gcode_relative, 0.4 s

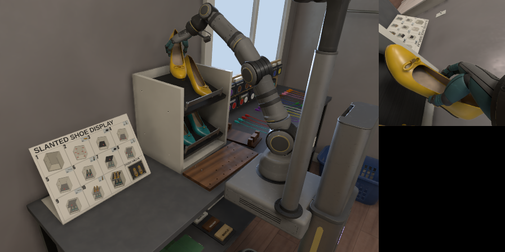R 576 19 527, 41 -24 -88, 57 82 4, 49, tips 13 10 105, 20 72 105, 6 70 105. Base. Camera -243 882 773, 58 -68 -45, -75 -66 2

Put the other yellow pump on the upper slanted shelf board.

G91 G1 X9.6 Y-7.7 Z-35.4 A-1.9 B-0.5 C16.4 S33.8
